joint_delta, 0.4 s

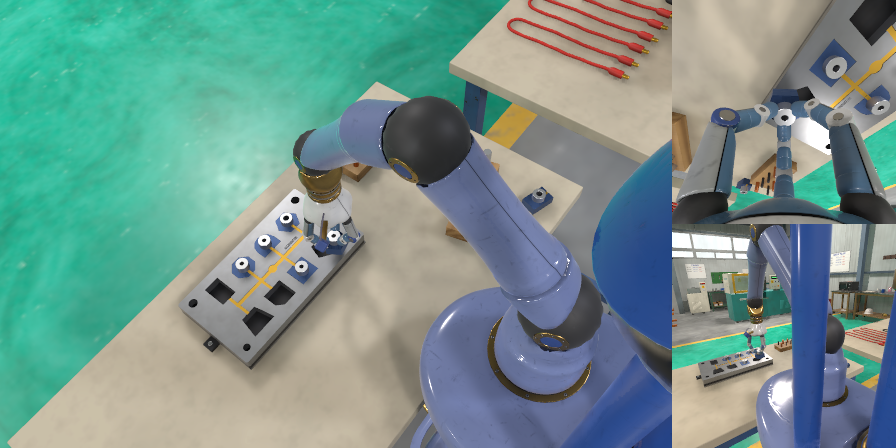R joints -18 30 -20 113 15 40 -16, 483 14 945, -1 0 -100, 100 9 -1, 18, tips 0 -16 145, 15 9 145, -15 9 146. Torso joints 586. Base. Camera -5 428 1965, 41 -36 -84, -76 -64 -10

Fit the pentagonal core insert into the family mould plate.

R423552399448597539850506t500528482i464479469m536479468 T499
